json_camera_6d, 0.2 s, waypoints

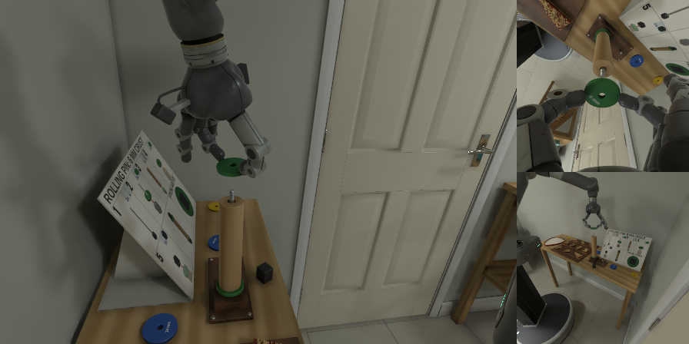R -45 -15 509, 14 79 60, -72 -33 61, 47, tips 0 -37 160, 30 100 173, 0 33 160, -30 102 173. Camera 526, 5 -91 -41
{"arm": {"position": [-0.045, -0.015, 0.509], "rotation": [-0.681, 0.516, -0.519, -0.718, -0.334, 0.610], "gripper": 0.047, "thumb": [0.000, -0.037, 0.160], "index": [0.030, 0.100, 0.173], "middle": [0.000, 0.033, 0.160], "ring": [-0.030, 0.102, 0.173]}}

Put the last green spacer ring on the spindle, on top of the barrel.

{"arm": {"position": [-0.046, -0.015, 0.509], "rotation": [-0.681, 0.516, -0.520, -0.718, -0.332, 0.611], "gripper": 0.032, "thumb": [0.000, -0.035, 0.159], "index": [0.030, 0.101, 0.174], "middle": [0.000, 0.027, 0.158], "ring": [-0.030, 0.101, 0.174]}}
